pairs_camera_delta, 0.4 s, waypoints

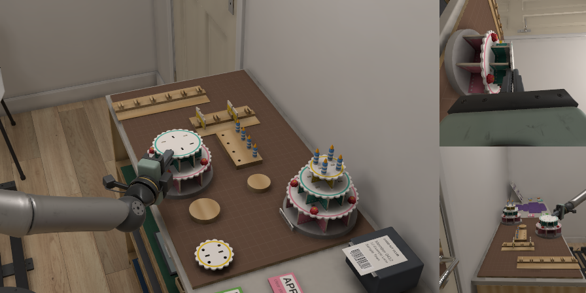R -124 24 1395, 32 -54 78, -2 -83 -56, 3. Base. Camera 1004, 1 -79 -62

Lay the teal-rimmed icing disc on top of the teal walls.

position x=-1 y=+3 z=+5 rotation rx=+2.0 ry=-0.7 rz=+1.3 grip=-3 | base forward=+0 left=+0 turn_left=+0.0
